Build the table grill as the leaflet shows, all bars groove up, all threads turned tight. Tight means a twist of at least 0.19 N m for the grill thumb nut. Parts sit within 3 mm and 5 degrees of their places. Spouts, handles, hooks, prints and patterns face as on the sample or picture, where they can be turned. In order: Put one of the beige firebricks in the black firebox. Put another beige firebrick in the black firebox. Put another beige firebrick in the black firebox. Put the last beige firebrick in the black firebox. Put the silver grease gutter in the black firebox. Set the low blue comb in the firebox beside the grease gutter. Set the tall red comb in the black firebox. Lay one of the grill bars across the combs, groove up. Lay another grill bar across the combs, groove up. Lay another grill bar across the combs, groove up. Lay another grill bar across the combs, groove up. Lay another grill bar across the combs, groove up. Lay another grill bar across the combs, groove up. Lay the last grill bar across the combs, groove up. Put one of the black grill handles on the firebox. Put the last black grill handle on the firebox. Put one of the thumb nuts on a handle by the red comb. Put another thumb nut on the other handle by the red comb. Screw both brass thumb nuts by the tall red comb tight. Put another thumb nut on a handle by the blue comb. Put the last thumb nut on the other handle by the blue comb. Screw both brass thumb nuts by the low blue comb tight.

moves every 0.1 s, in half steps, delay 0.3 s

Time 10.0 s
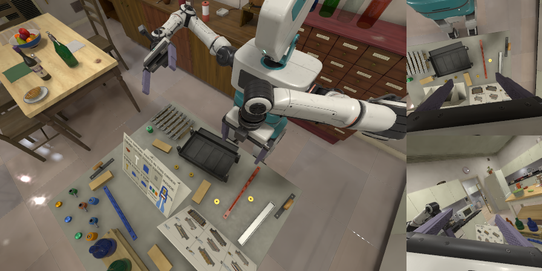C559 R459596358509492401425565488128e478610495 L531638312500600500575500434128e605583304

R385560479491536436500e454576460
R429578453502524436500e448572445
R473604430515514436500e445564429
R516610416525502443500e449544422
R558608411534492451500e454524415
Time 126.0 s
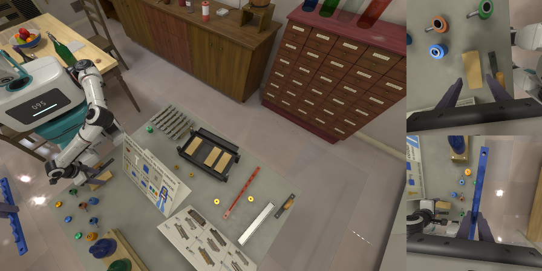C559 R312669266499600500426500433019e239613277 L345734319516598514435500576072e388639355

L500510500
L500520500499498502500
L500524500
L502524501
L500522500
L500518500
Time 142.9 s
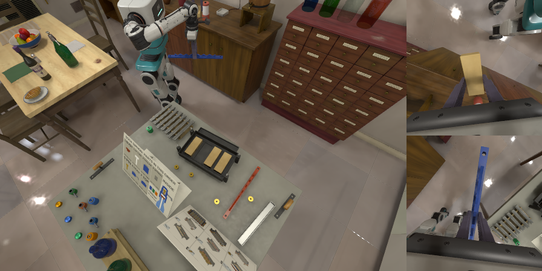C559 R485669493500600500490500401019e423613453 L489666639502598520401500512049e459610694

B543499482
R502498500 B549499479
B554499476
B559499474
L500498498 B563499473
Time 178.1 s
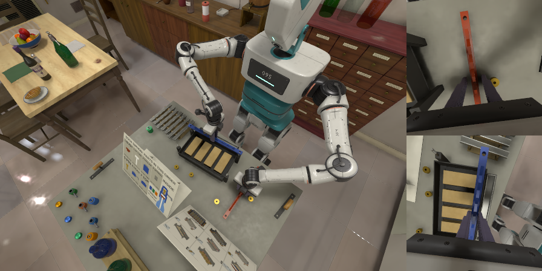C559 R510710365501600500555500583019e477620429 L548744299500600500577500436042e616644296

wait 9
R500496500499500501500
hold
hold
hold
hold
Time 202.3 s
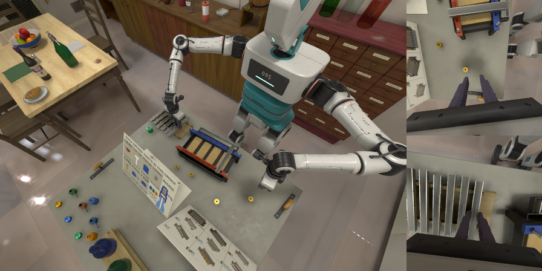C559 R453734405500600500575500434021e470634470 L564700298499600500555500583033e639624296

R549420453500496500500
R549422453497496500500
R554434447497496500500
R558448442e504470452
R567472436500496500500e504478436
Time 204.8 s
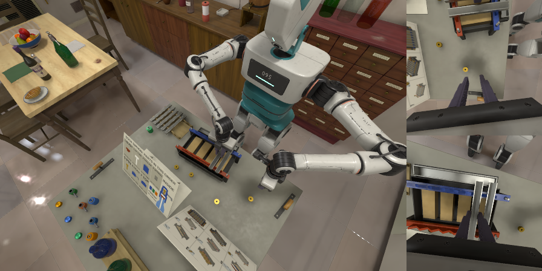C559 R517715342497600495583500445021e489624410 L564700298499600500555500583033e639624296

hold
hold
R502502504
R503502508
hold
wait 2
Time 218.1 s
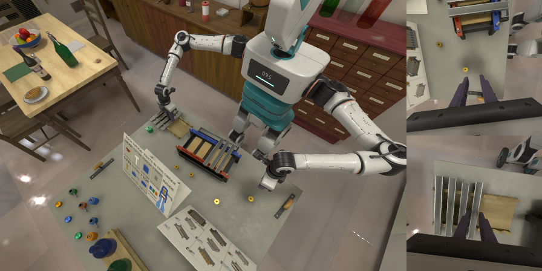C559 R439734420500600500575500434027e471634479 L564700298499600500555500583033e639624296

hold
R500514497
R500526497499500499500
R501528499
R501522501
R500512500
hold
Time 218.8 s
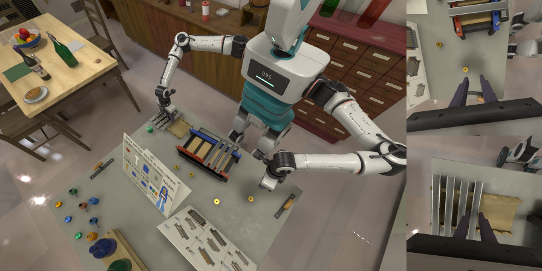C559 R439738419500600500575500433027e471635478 L564700298499600500555500583033e639624296

hold
R500500500500500500473
hold
hold
hold
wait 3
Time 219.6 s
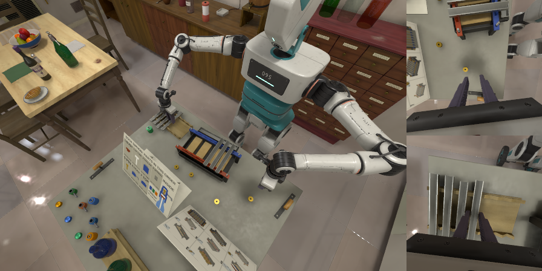C559 R439740419500600499575499433027e471636477 L564700298499600500555500583033e639624296

hold
R500480500
R503458497e500478508
R515438484e503468508
R531432469500498500500
R546434450500496500500
R557438438499496501500
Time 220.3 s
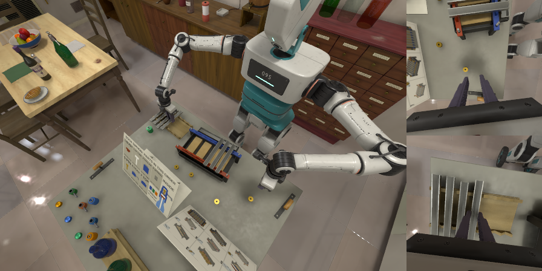C559 R439736419500600499575500433021e471634479 L564700298499600500555500583033e639623296

R564442434499496501500
R565442432499494501500e496472463
R564442431e497468456
R564444434499496499500e498470452
R566452431499496499500e499476448
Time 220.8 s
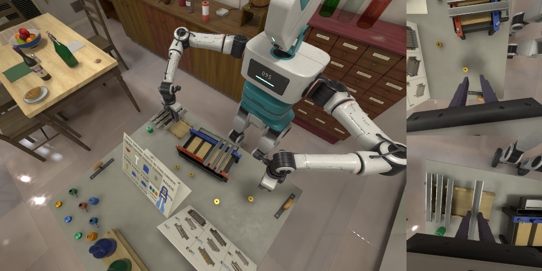C559 R452719406499600499576500436021e471628476 L564700298499600500555500584033e639624296

R569462428499494501500e502476436
R572480425499494501500e504484425
R573492420497496500500e507490422
R574500422497496500500e511496420
R574502422497494500500e516498417
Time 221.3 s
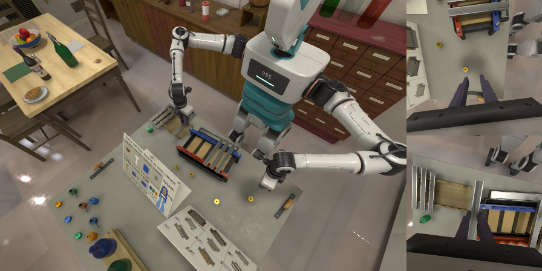C559 R470706387498600498579500439021e470620461 L564700298500600500555500583033e639624296

R574502422497494500500e522500414
R573502423497496500500e526498418
R564504434499496501500
R549508447499496501500
R531516466
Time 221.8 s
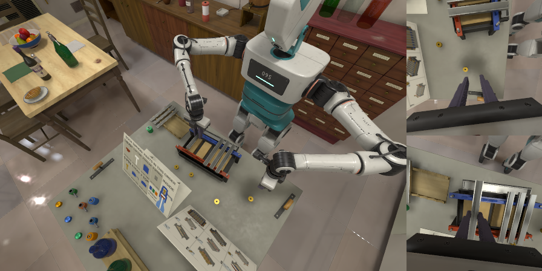C559 R490705365497600497582500443021e474618438 L564700298500600500555500583033e639624296

R516524482497498500500
R507528493
R503528497
R501528499
R500526500
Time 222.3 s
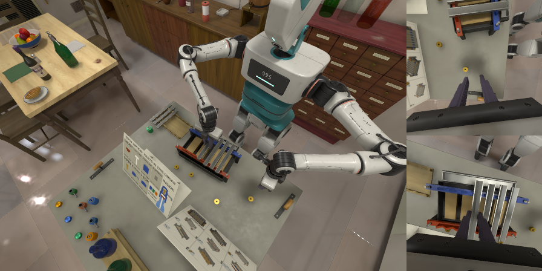C559 R502709353497600496584501445021e480621424 L564700298499600500555500583033e639624296

R500516500
hold
hold
hold
hold
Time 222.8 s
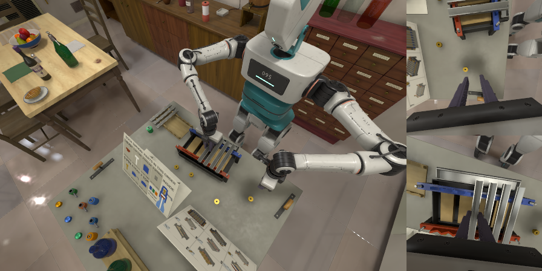C559 R502716353497600495584500445021e480625423 L564700298499600500555500583033e639624296

R500500500500500500500
hold
hold
hold
R500498500
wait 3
R500500500500500500510
R500500500500500500506
hold
hold
R500496500
R500482500
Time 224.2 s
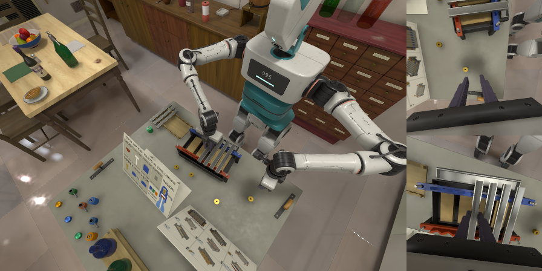C559 R502716353497600495584500445031e480625423 L564700298499600500555500584033e639624296

R497466506
R485456519
R469456534501502499500
R448474553
R435492568503504500500e473490573
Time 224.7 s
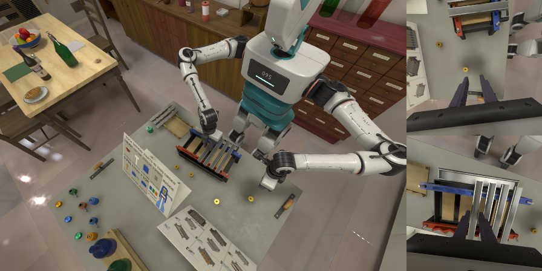C559 R502712353497600495584500445027e479623424 L564700298499600500555500583033e639624296

R427500574503504500500e476494576
R428502575501504499500e479498582
R428504575501504499500
R428504575503504500500
R428506575504506498500
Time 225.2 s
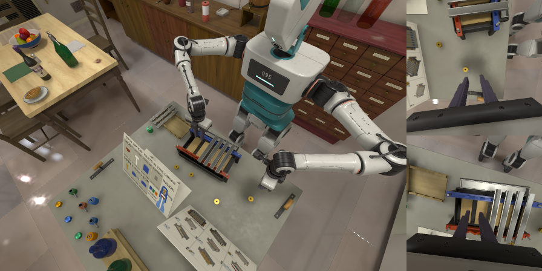C559 R488706368497600496582500443027e473619441 L564700298499600500555500583033e639624296

R430512574
R431524572503504500500e500512562
R431532570503504500500e502512554
R433538567503504500500
R435544568503504500500
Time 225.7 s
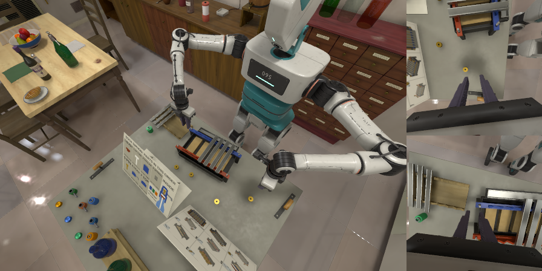C559 R468707388499600497580500440027e470622463 L564700298499600500555500584033e639624296

R436544566500504500500
R436544566500504500500
R435544568503504500500e505514527
R435544565503504500500
R439544561500504500500
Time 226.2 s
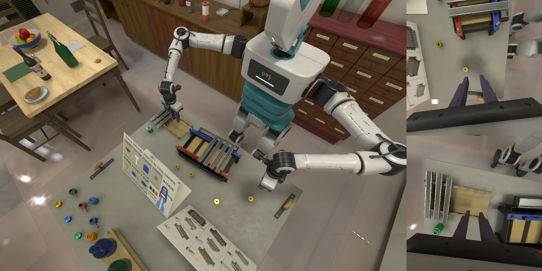C559 R450718407499600499577500437027e471628476 L564700298499600500555500583033e639624296

R446544556500504500500
R465540538
R485534516
R496520504501500501500
hold
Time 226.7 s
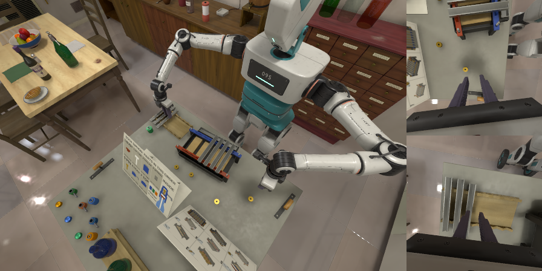C559 R433730424501600500575499434027e472633482 L564700298499600500555500583033e639624296

hold
hold
hold
hold
hold
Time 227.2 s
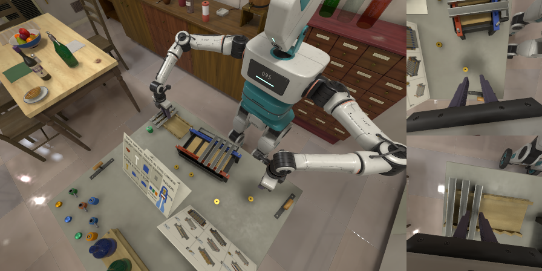C559 R431735427500600500575500434027e472635481 L564700298499600500555500584033e639624296

R494510492
R491520486
R494524489
R497522494499500501500
R500514500
R500504500
hold
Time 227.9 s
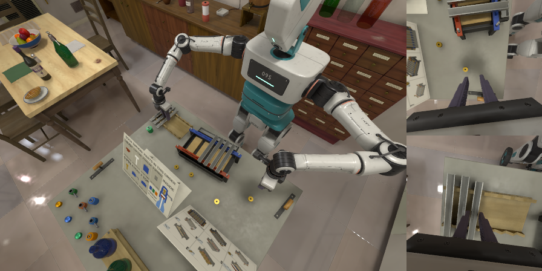C559 R430738425500600500575500434027e471637478 L564700298499600500555500583033e639624296

R500500500500500500473
hold
hold
hold
hold
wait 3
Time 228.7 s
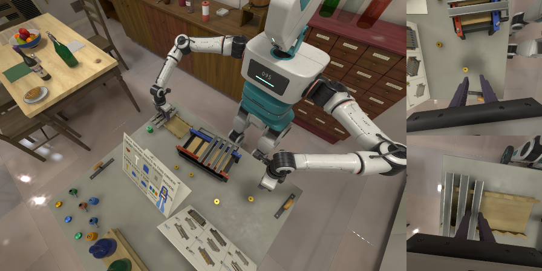C559 R430740425500600500575500434021e471638478 L564700298499600500555500583033e639624296

R500480500e500482503
R503458497e502476510
R513438482e503476514
R530434468e503474508
R547438448499498501500e500470497
R562448435499496501500
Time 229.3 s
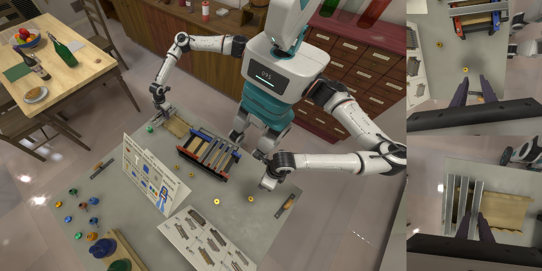C559 R431734424500600500575500434021e471635478 L564700298499600500555500584033e639624296

R568452429500494500500
R569454428499494499500
R568454429497496500500
R568452429497496500500e497474459
R568452429497496500500e498470452
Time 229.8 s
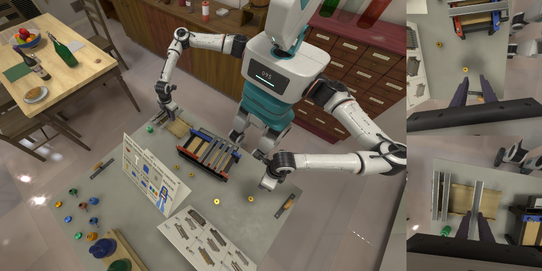C559 R445719408499600499577501436021e471629477 L564700298499600500555500584033e639623296

R568454429500496500500e499474448
R569460428499496501500e500480441
R570468426497494500500e503482438
R572482425497494500500e506488432
R573494423497496500500e509492425
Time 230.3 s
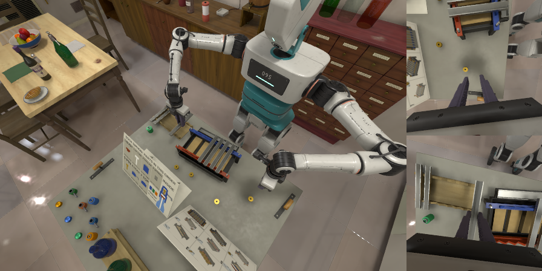C559 R464707389498600498579501439021e470622465 L564700298499600500555500583033e639624296

R574500422497496500500e515494419
R573502423497494500500e519498417
R562506435e520502428
R549510450497498500500e517508443
R531516466497498500500e511510464
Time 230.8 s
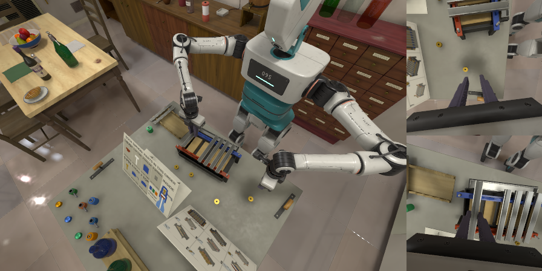C559 R484705368497600496582500443021e472619445 L564700298500600500555500583033e639624296

R516522482e508510477
R507526493
R503528497
R500528500
R500526500
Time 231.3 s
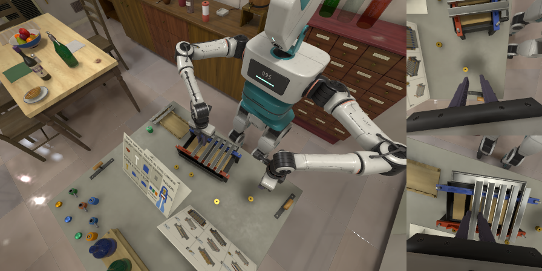C559 R494709358497600495583500444021e476621431 L564700298500600500555500583033e639624296

R500514500
R501504501
hold
hold
hold
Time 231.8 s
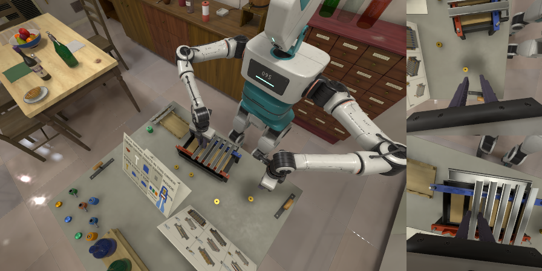C559 R494716357497600495583500444021e476625430 L564700298499600500555500583033e639624296

R502500504
R503500506
R503500506
hold
hold
hold
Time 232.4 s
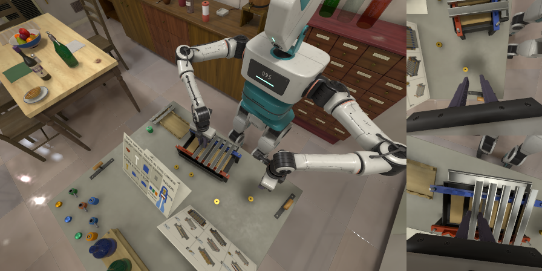C559 R494716358497600495583500445021e476625430 L564700298499600500555500584033e639624296

R500500500500500500510
R500500500500500500506
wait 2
R500490500
R500472500
R492458509500500500497
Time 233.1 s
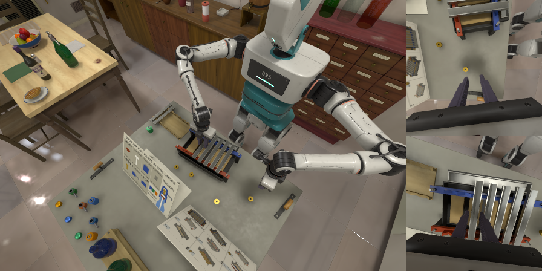C559 R495716358497600495583500445031e476624430 L564700298499600500555500583033e639624296

R480452522
R461462540503502500500e488476546
R440482559503504500500e483486563
R431496570501504499500e481498574
R427500574501504499500e484502577
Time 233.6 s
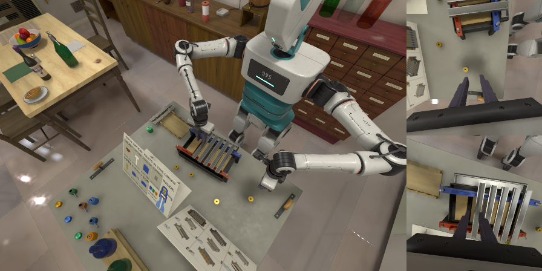C559 R491707361497600494583500444027e475621434 L564700298499600500555500583033e639624296

R427504574503504500500
R428506572503504500500
R430512574504504498500
R430520574501504499500
R429528571501504499500e501514555
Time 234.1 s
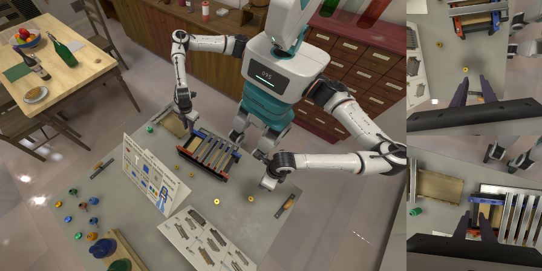C559 R472706381497600496581500441028e471620454 L564700298499600500555500583033e639624296

R432532568503504500500
R434536567503504500500
R432540568503504500500
R432538568501504501500
R433538567501504501500e506512529
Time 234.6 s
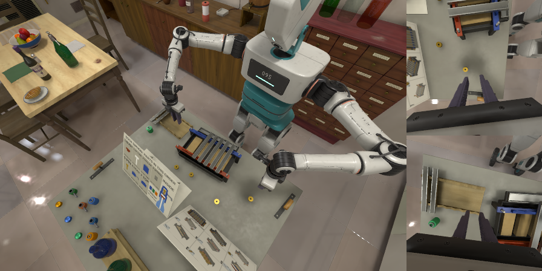C559 R454712400499600498579500438028e470624471 L564700298499600500555500584033e639624296

R434538567501504499500
R432538568501504499500
R436538566501504501500
R439538563501504501500
R450538549
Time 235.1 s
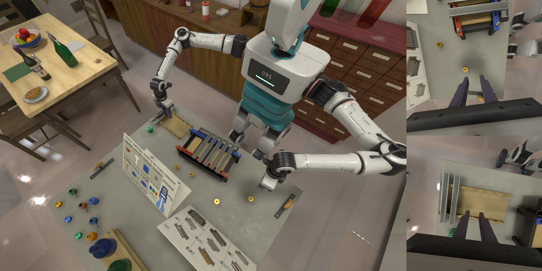C559 R435723419500600499576499435028e471630479 L564700298499600500555500584033e639623296

R470536527
R489526509
R497512503
hold
hold
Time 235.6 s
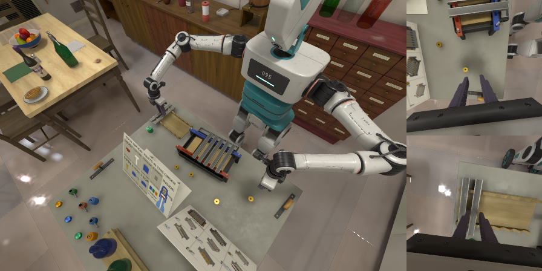C559 R423733431500600500575500434028e472636480 L564700298499600500555500584033e639624296

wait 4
R506506503500502500500
R510514507
R509520508e500500503
R503522503
R501520499
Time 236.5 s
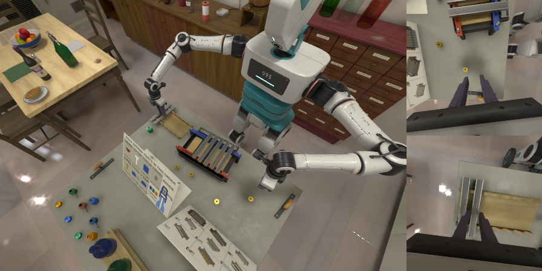C559 R423734432500600500575500434028e472636480 L564700298499600500555500583033e639624296

R501516501
R500508500
hold
hold
R500500500500500500472
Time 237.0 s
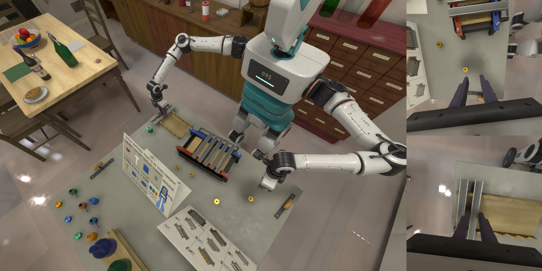C559 R424740433500600500574500433028e472638480 L564700298499600500555500583033e639624296

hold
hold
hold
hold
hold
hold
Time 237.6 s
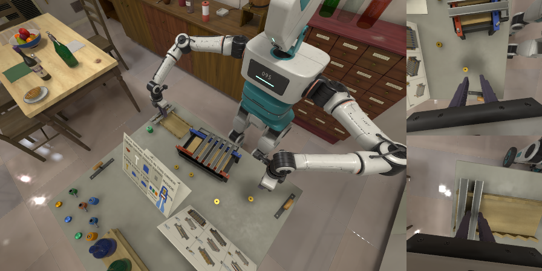C559 R424740433500600500574500433021e471638480 L564700298499600500555500584033e639624296

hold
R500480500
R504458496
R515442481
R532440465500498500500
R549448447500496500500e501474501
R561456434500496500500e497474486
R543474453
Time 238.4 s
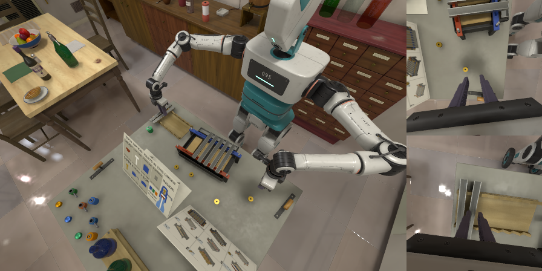C559 R426732431500600500574500433022e472635482 L564700298499600500555500584033e639624296

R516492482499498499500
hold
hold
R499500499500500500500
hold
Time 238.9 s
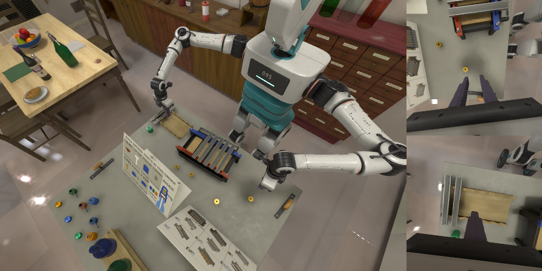C559 R436723419499600500576500435000e472630481 L564700298499600500555500584033e639624296

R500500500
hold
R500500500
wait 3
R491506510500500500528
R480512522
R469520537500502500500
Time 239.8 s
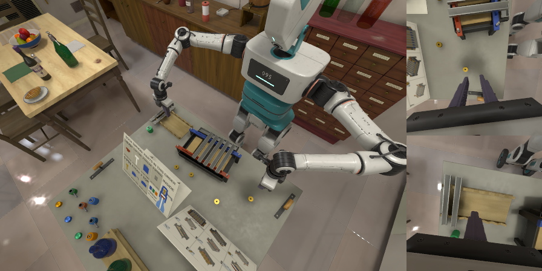C559 R436723419499600499576500435000e472630481 L564700298499600500555500583033e639624296

R461526546501504499500
R458530549
R462530544
R476530529
R489528512
